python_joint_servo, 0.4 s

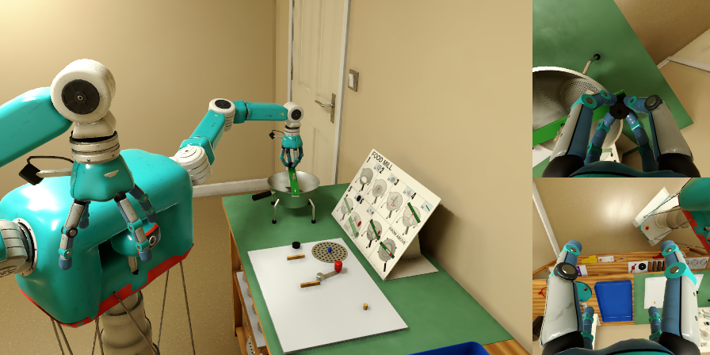R joints 137 62 -89 75 -50 116 138, 411 -236 496, 0 0 -100, 0 100 0, 126, tips 0 -73 123, 72 0 123, 0 72 123, -72 0 123. L joints 96 137 -114 67 -72 83 89, 68 806 166, 0 0 -100, -81 58 0, 20, tips 0 14 123, 17 0 122, 0 -19 122, -16 0 123. Torso joints 362. Base. Camera 892 -527 830, -53 74 -42, 82 58 0
right.servo_j([2.386, 1.079, -1.545, 1.311, -0.870, 2.016, 2.417])
right.gripper.move(0.126)
right.move_thumb(0.000, -0.073, 0.123)
right.move_index(0.072, 0.000, 0.123)
right.move_middle(0.000, 0.072, 0.123)
right.move_ring(-0.072, 0.000, 0.123)
left.servo_j([1.682, 2.395, -1.998, 1.178, -1.265, 1.451, 1.557])
left.gripper.move(0.020)
left.move_thumb(0.000, 0.014, 0.123)
left.move_index(0.017, 0.000, 0.122)
left.move_middle(0.000, -0.019, 0.122)
left.move_ring(-0.016, 0.000, 0.123)
torso.move(0.362)
base.move(0.000, 0.000, 0.000)

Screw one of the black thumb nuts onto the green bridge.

right.servo_j([2.386, 1.077, -1.546, 1.309, -0.870, 2.016, 2.416])
left.servo_j([1.749, 2.398, -2.019, 1.168, -1.308, 1.472, 0.629])
left.gripper.move(0.005)
left.move_thumb(0.001, 0.000, 0.115)
left.move_index(-0.003, -0.002, 0.112)
left.move_middle(0.004, 0.006, 0.107)
left.move_ring(0.008, -0.002, 0.108)
